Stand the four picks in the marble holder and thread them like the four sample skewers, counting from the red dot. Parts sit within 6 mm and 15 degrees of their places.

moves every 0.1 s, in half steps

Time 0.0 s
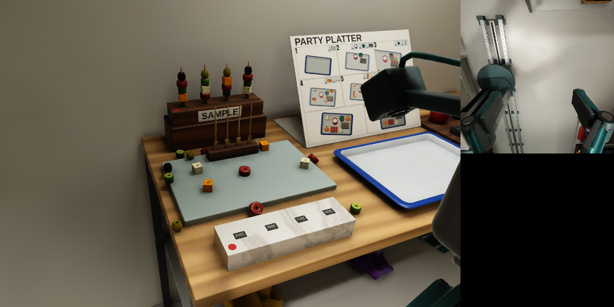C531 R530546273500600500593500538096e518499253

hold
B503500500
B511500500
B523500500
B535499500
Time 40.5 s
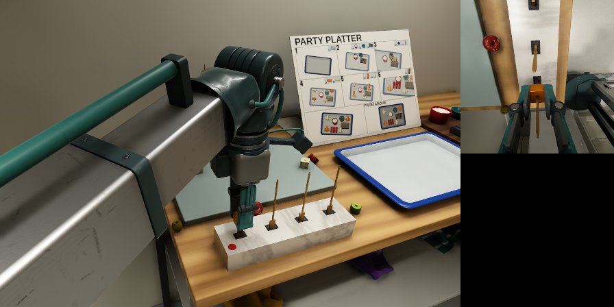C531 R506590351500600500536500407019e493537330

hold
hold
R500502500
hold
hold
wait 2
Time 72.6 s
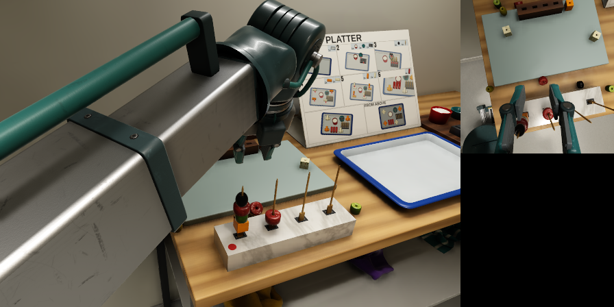C531 R510571369494589546598496521037e500526323

R420552606465482487500
R419552605464480488500
R419554605464480490500
R419552605464480490500
R420552606465480492500
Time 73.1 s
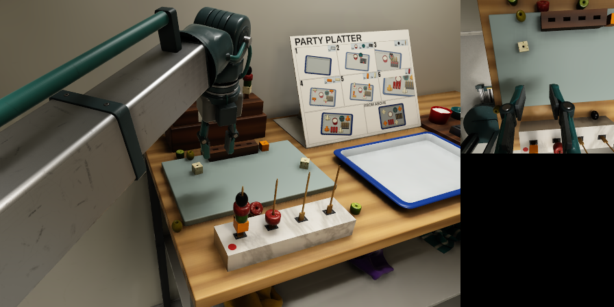C531 R493582392497598519593495536037e486530355

R422554601465482492500
R437560583468484495500
R455564557475486495500
R476548532484490497500
R488528515
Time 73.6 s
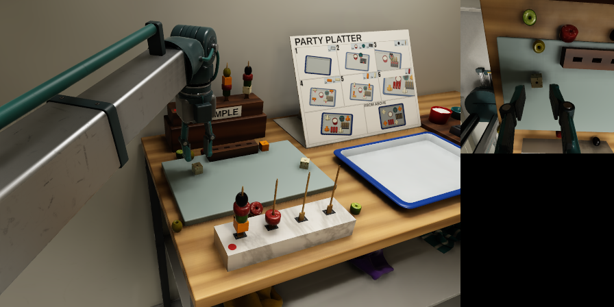C531 R483594406500600501589500546037e475539381

hold
hold
hold
R499518498
R501536497500498500500
R501548497
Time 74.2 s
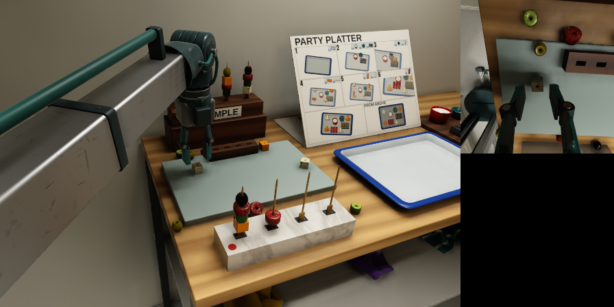C531 R483596406500600500589500546037e475542382

R500548500500498500478
R500534500
R500520500
hold
R500504500
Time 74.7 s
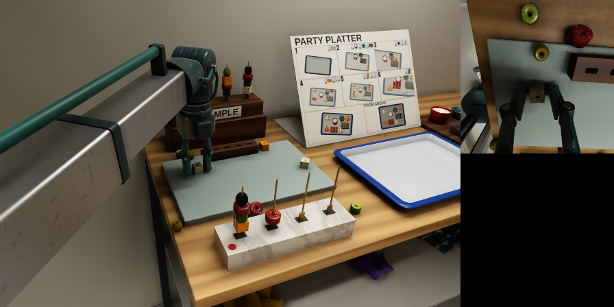C531 R483603406500600500588500547037e475547382

hold
hold
hold
hold
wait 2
R501466497
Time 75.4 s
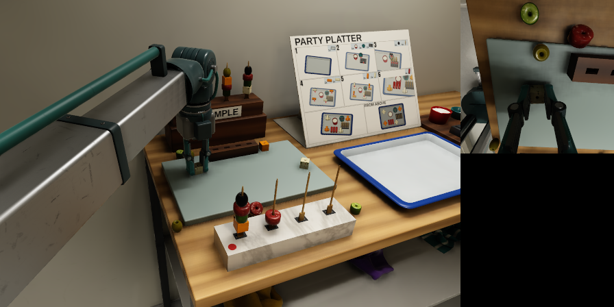C531 R483603406500600500588500547020e475547382

R505434492500502500500
R524408468500504500500
R544404441500506500500
R563412417500508500500
R573420403500508500500
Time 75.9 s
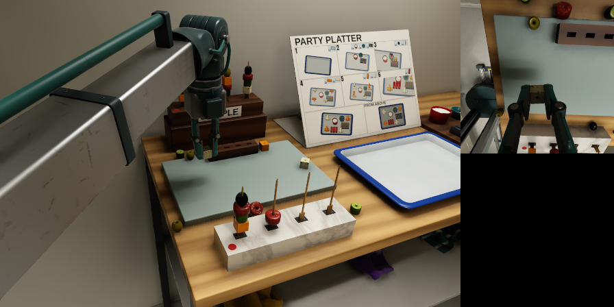C531 R490586397500600500590500544020e480534375

R579426396500508500500
R580428394498506501500
R582428393498508501500
R582430393
R584436392499508498500
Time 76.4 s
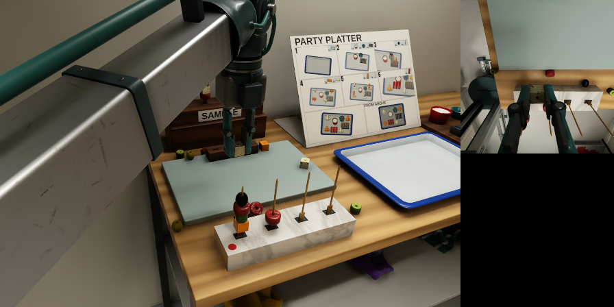C531 R506571375499600500592500540020e493521356

R584444392499508498500
R577458397
R567474411500506500500
R545486438
hold
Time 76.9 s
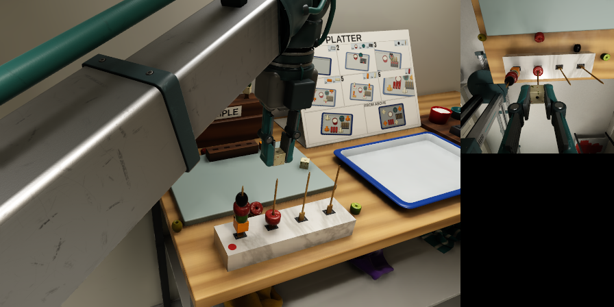C531 R519564357500600501593500536020e505515338

hold
hold
hold
R500520500
R499540498
R499548498
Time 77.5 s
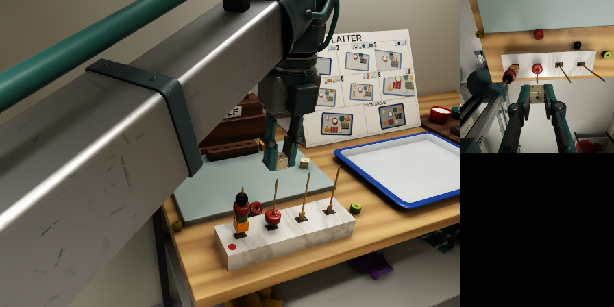C531 R520566357500600500594500535020e506516337

R499546498
R500550500
R500562500
R501576502
R501582502
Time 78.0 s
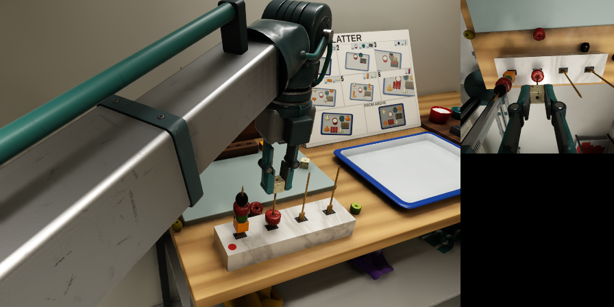C531 R519577357500600500594500535020e506526336

R500574500
R500558500500500500510
R500536500
hold
R500508500
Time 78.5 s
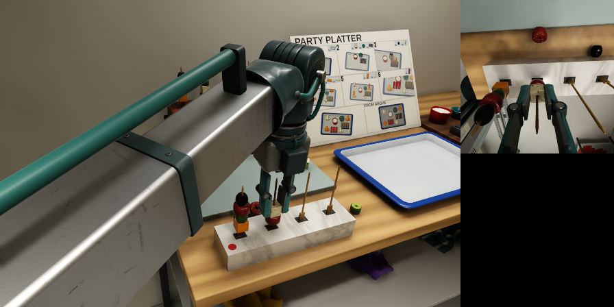C531 R520589357500600500594500535025e506536336

hold
hold
hold
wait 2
R500468500500502500500
R500434500500508500500
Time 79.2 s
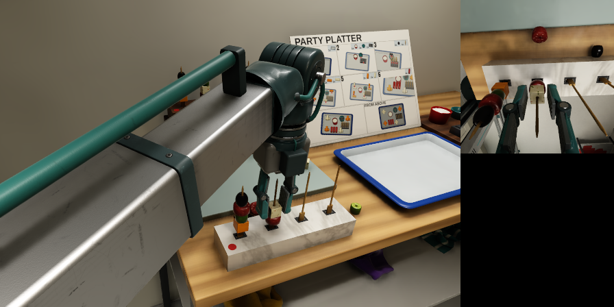C531 R520589357500600500594500535030e506536336

R500394500500518500500
R505372502500528500503
R524368512500536500503
R550382524500540500500
R583428540498540501500
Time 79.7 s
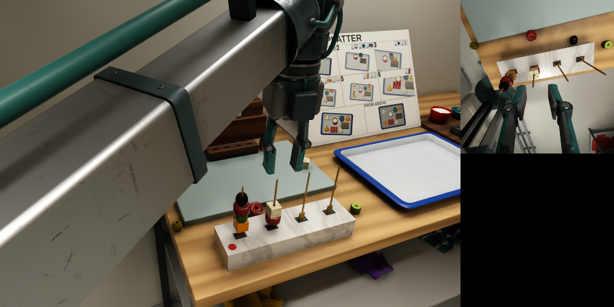C531 R522566358500600501598500518033e509516338

R609476553498540501500
R623516561498540501500
R631536565500540500500
R631544565500542500503
R628550563502540499500
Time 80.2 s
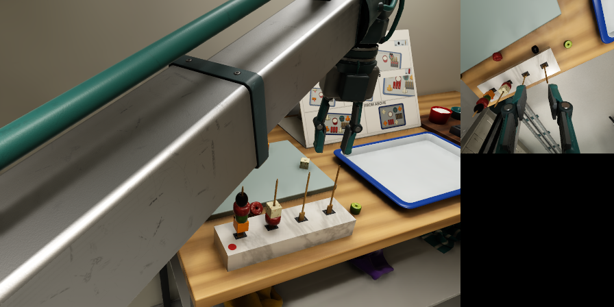C531 R543565368499600500600501493033e531515351

R620568558501542497500
R602586550501540497500
R572612533499540498500
R544628520500540500500
R518624508500534500500
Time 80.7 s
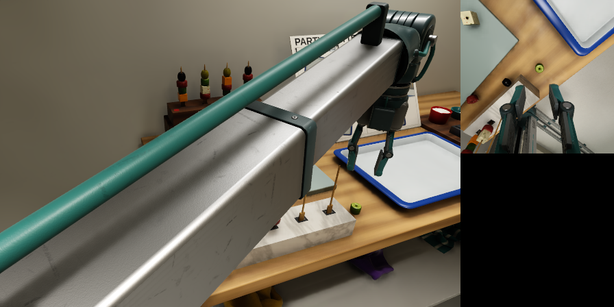C531 R565584378500600500593500462036e549531360

R506604504502526499500
R501568502502516499500
R500534500
hold
hold
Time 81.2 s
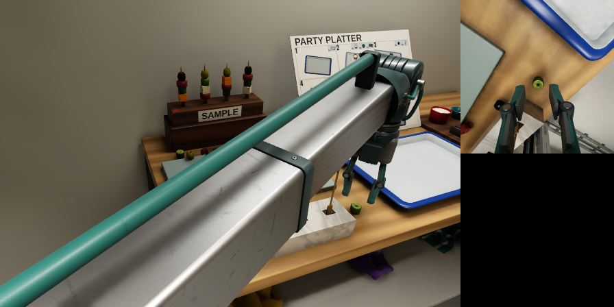C531 R566598379500600500587500451036e549543360

hold
R500518500
R501536497
R501548497
R502548499500500500480
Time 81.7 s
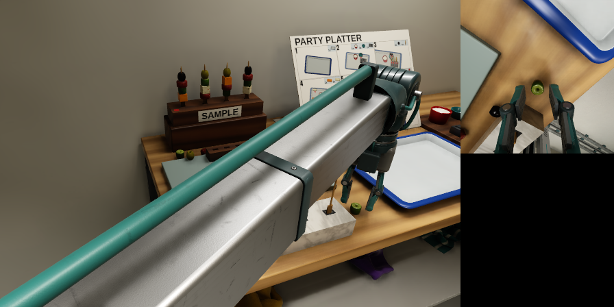C531 R566603378500600500587500451036e549547360

R500534500
R500520500
R500508500
hold
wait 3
R500476500
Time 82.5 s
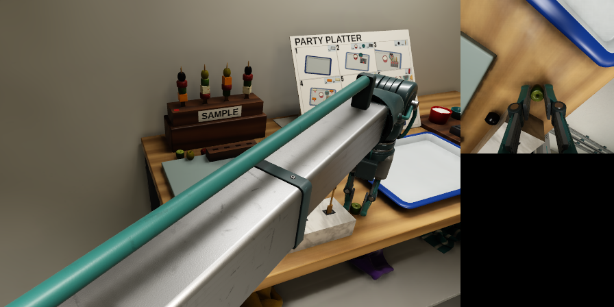C531 R566606379500600500587500451020e549550360

R500444500
R500406500
R497380499
R490370495
R477368489
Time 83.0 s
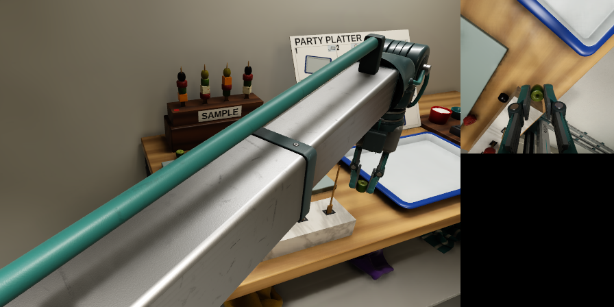C531 R565589378500600501587500451020e549535359

R454376479
R432390467
R411414456
R395436447
R385458442
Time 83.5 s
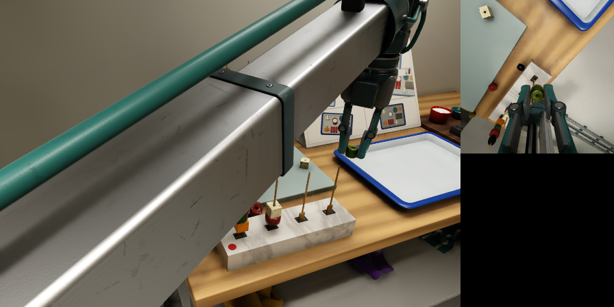C531 R552568372500600501587500451020e536517353

R380474440
R376484442
R378490441
R388492446
R406494454
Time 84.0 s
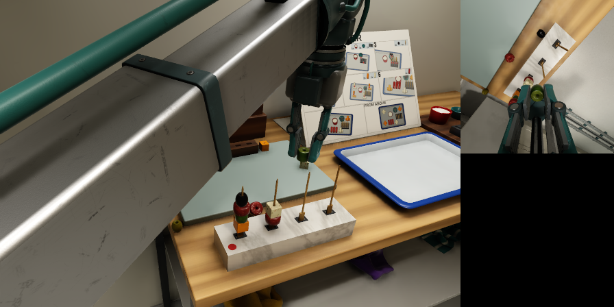C531 R528564361500600501587500451020e513514341

R438498470
R467500485
hold
hold
hold
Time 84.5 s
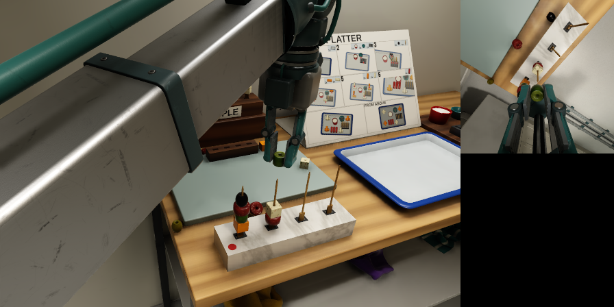C531 R520564357500600500587500451020e506514337

hold
R500522500
R499542498
R499552498
R499550498
R500558500
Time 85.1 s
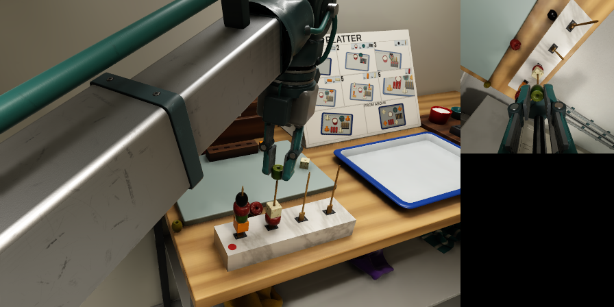C531 R520571357500600500587500451020e506520336

R500570500
R501572502
R501560502500500500510
R500540500
hold
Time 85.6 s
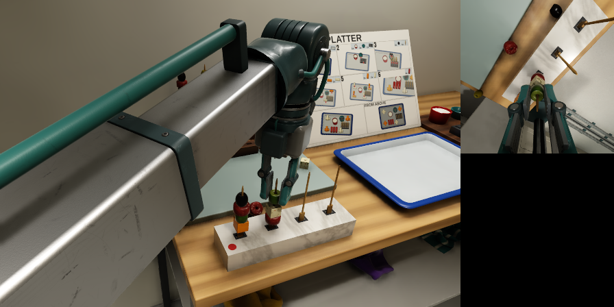C531 R520583357500600500587500451022e506530336

hold
hold
hold
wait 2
R500470500500502500500
R500438500
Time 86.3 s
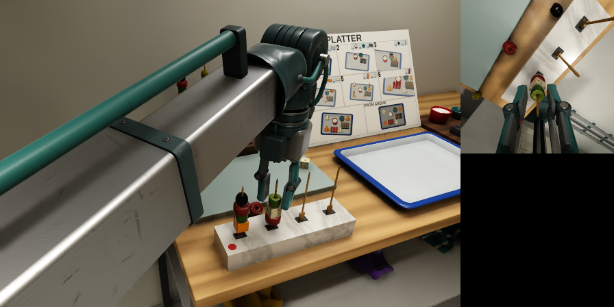C531 R520583357500600500587500451030e506531336

R498402501500508500500
R488386502500512500503
R457402505500516500500
R422436510500518500500
R394486514500520500500
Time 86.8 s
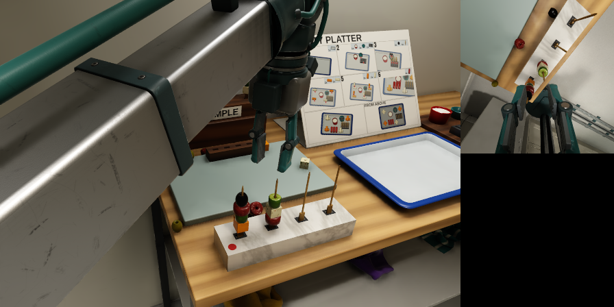C531 R515565357500600500583500444033e502515337

R380526517500520500500
R377552518500520500500
R377564518500518500500
R378574517498518501503
R386582515500518500500
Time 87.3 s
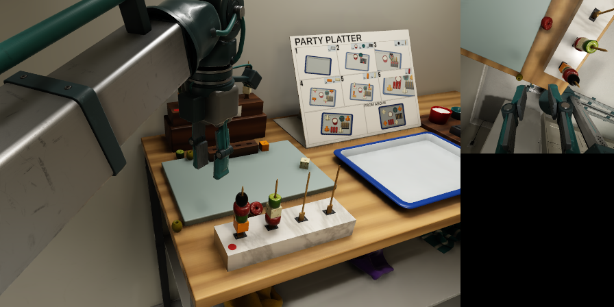C531 R490573361501600500575500434033e480522339

R409600513501518502500
R433612508501518502500
R459610505501516502500
R480594503500512500500
R492562501500508500500
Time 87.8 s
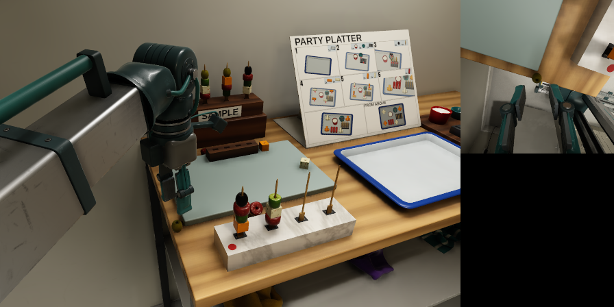C531 R477592363500600500567500426036e468540340

hold
hold
hold
hold
R500518500
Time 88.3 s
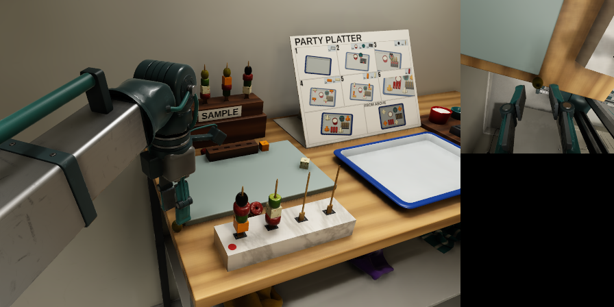C531 R477598363500600500565500424036e468544340

R500536500
R500548500
R500548500500500500479
R500534500
R500520500
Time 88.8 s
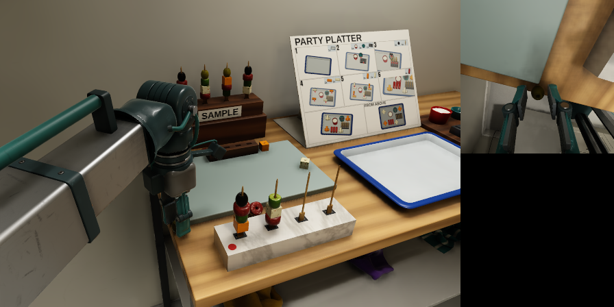C531 R477606363500600500565500424026e468550340

hold
hold
hold
hold
R500474500
R502444499
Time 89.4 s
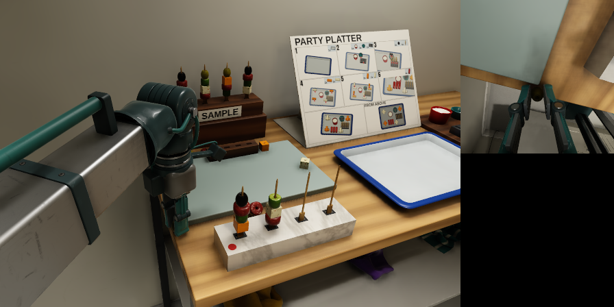C531 R477606363500600500565500424019e468550340

R512408498
R528388494
R551386494
R571390491
R588396489
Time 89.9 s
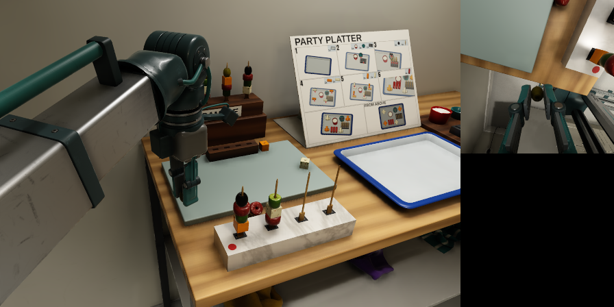C531 R483586362500600500565500424019e474533339

R595398486500500500500
R597400485
R597404485
R605420484
R611440484
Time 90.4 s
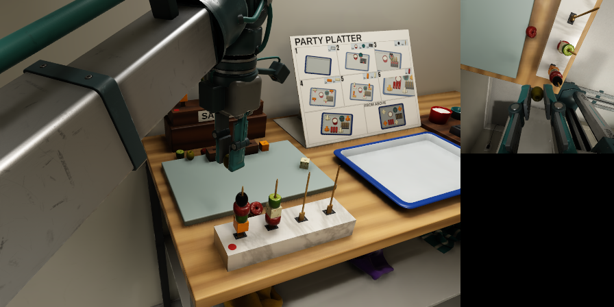C531 R500568359500600500565500424019e491516338

R610474485
R596500488
R563510492
R535510496
hold
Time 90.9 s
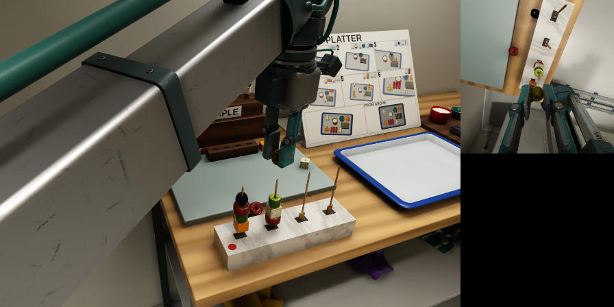C531 R519564357500600500565500424019e506514337

hold
hold
R500500500
R500510500
R499528498
R499542498
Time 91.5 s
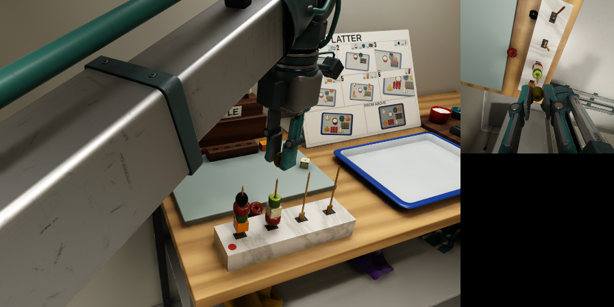C531 R520565357500600500565500424019e506515337

R499544498
R500544500
R500548500
R498550501
R498548501
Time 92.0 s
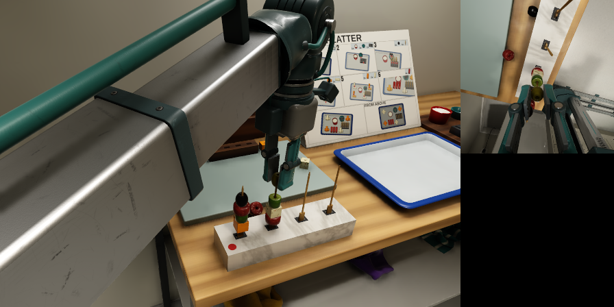C531 R520575357500600500565500424019e506524337

R500536500500500500511
R501524502
hold
hold
hold
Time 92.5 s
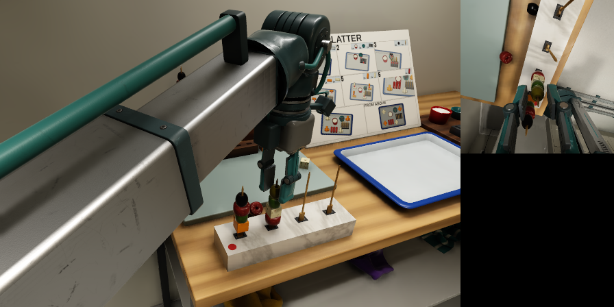C531 R520580357500600500565500424030e506528337

hold
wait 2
R500470500500498500500
R497440503502492499500
R485418518504482500500
R472422538507470502503
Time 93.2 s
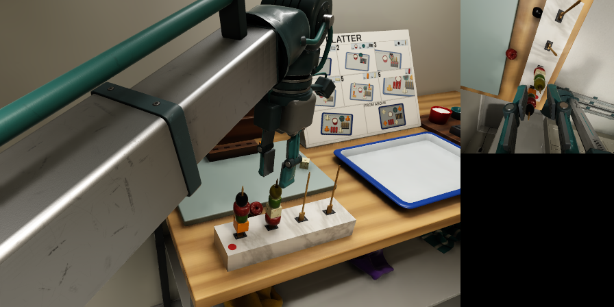C531 R519571358500600501569501428030e505522337

R452456565509462501500
R436498588511458500500
R424528601511458500500
R420542606513458500500
R420546606513458500500
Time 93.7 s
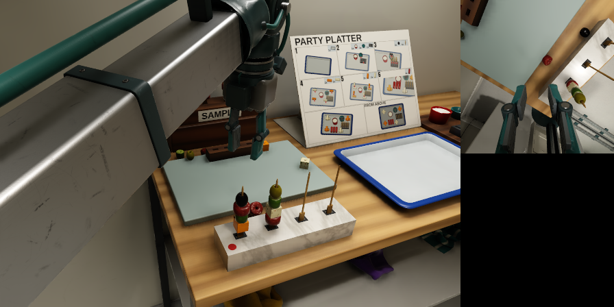C531 R506572376499600508587505451033e496520349

R420548606512458498500
R421546608512458498500
R421548608512456498503
R421548608512456498500
R420548606513458495503
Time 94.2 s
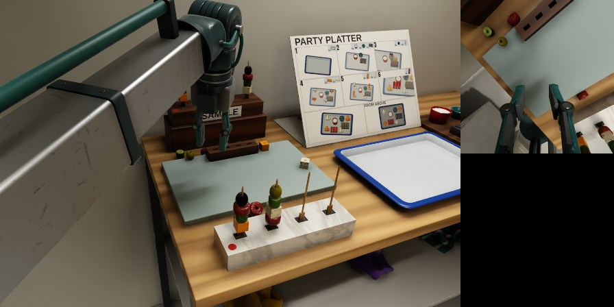C531 R490581398497599515598506479036e484528365

R420548606513458495500
R420546606513458495500
R420548606513458495500
R423550603512460493500
R438554587512464493500
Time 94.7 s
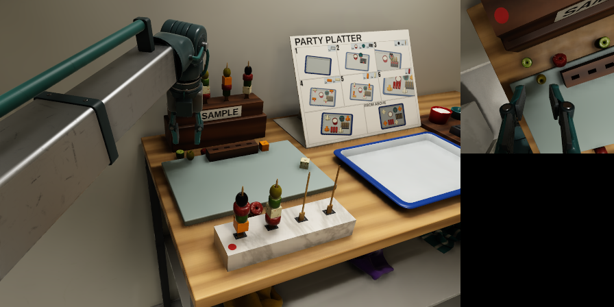C531 R475591419496597522600503508036e471537381

R456558565511472494500
R476544539508482497500
R488526519504490499500
hold
hold
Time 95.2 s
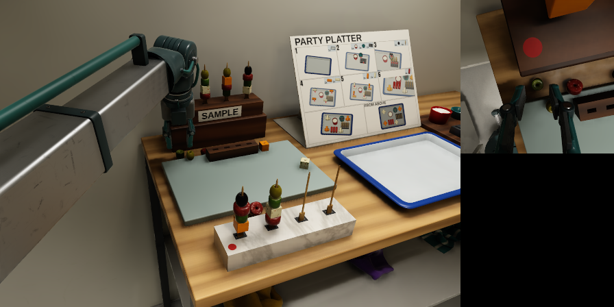C531 R470598426495597525598500519036e467545387

hold
R500516504
R499534509
R498546511
R498546511500500500480
R498534507
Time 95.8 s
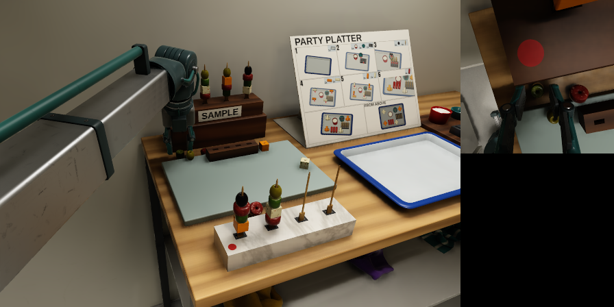C531 R470604427495597525598500519036e467550389

R500520504
R499508503
hold
hold
hold
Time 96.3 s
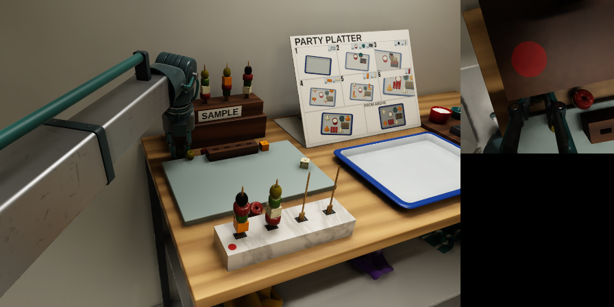C531 R470606428495597526598500519020e466552389

R500500500500500500496
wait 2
R501470497
R506440493
R526418473
R550414451
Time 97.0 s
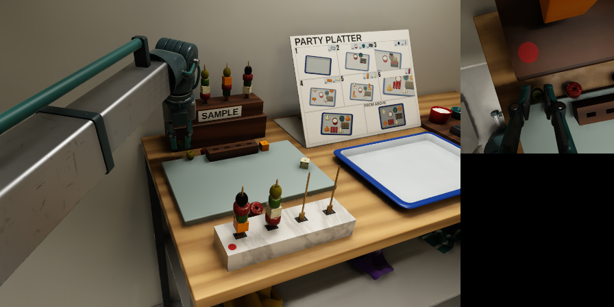C531 R471599427495597526598500519020e467546388

R572426429
R582436416
R589444407
R591448406
R593450406
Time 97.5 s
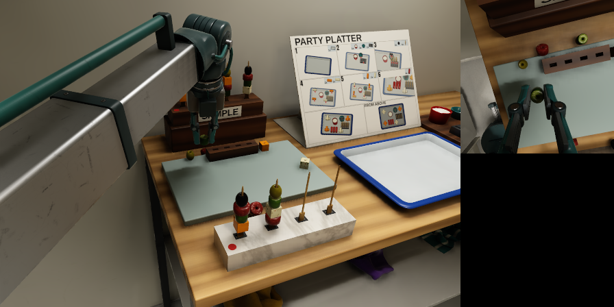C531 R489585409495596526598500519020e481534373

R593450406
R593450406
R593450406
R593450406
R593450406
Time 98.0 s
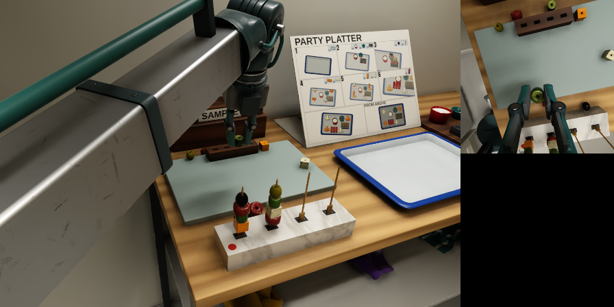C531 R507575390495596526598500519020e497526355

R594450403
R594450403
R594456403
R593462406
R587474412
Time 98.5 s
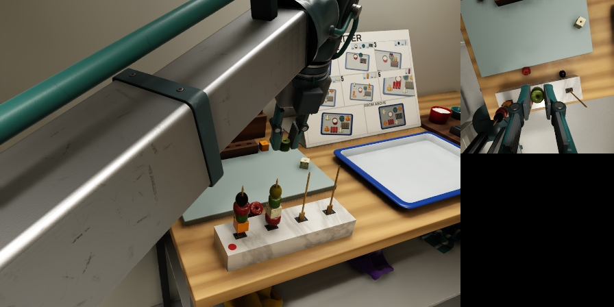C531 R524566372495596526598500519020e513517338

R575484425
R550490450
R526496473
hold
hold
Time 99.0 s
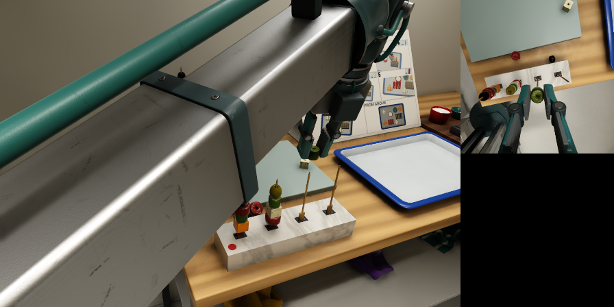C531 R534564362495597526598500519020e521516329

hold
hold
R500522500
R499540498
R499550498
R500550500
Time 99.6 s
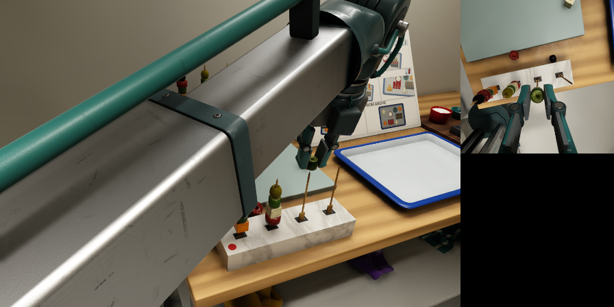C531 R534570362495597526598500519020e521520329

R500558500
R500574500
R500590500
R500596500
R500584500
